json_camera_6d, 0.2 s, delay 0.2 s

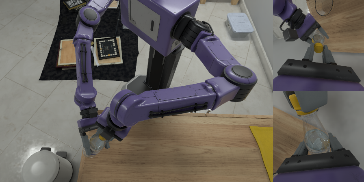R -148 219 688, 25 96 -10, -81 16 -56, 65. L -109 148 613, -43 51 75, 81 59 6, 30. Camera 860, 2 -49 -87
{"right": {"position": [-0.148, 0.219, 0.688], "rotation": [0.528, -0.222, -0.820, -0.810, 0.158, -0.564], "gripper": 0.065}, "left": {"position": [-0.109, 0.148, 0.613], "rotation": [0.409, -0.630, 0.660, 0.807, 0.588, 0.060], "gripper": 0.030}}

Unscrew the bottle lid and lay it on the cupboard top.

{"right": {"position": [-0.148, 0.217, 0.687], "rotation": [0.526, -0.224, -0.820, -0.811, 0.157, -0.563], "gripper": 0.059}, "left": {"position": [-0.110, 0.147, 0.612], "rotation": [-0.072, -0.842, 0.534, 0.900, 0.175, 0.398], "gripper": 0.025}}
